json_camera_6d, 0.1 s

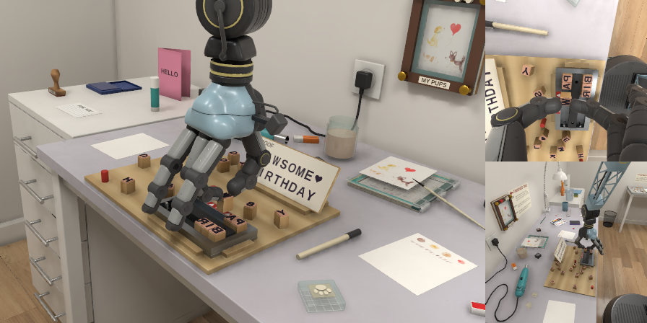R -27 51 743, -6 93 37, -75 20 -63, 12, tips 0 -19 158, 30 111 167, 0 16 160, -30 111 168. Base. Camera 399, 5 -92 -38
{"arm": {"position": [-0.027, 0.051, 0.743], "rotation": [0.661, 0.316, -0.681, -0.748, 0.201, -0.633], "gripper": 0.012, "thumb": [0.000, -0.019, 0.158], "index": [0.030, 0.111, 0.167], "middle": [0.000, 0.016, 0.160], "ring": [-0.030, 0.111, 0.168]}, "base": [0.000, 0.000, 0.000]}

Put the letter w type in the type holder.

{"arm": {"position": [-0.027, 0.055, 0.745], "rotation": [0.667, 0.319, -0.673, -0.741, 0.197, -0.641], "gripper": 0.000, "thumb": [0.000, -0.017, 0.157], "index": [0.030, 0.111, 0.167], "middle": [0.000, 0.013, 0.159], "ring": [-0.030, 0.111, 0.167]}, "base": [0.000, 0.000, 0.000]}
